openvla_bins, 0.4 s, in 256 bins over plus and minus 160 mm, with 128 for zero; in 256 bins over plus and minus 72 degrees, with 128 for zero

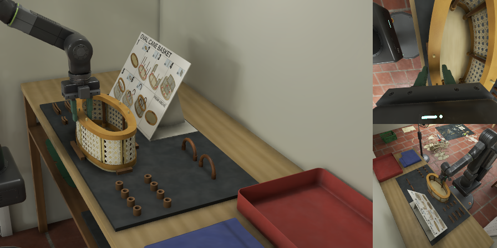R -333 -26 1589, -4 90 44, 89 -17 43, 36. Base. Camera 824, 4 -90 -44

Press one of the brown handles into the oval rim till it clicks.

170 101 114 128 128 128 84 128 128 128
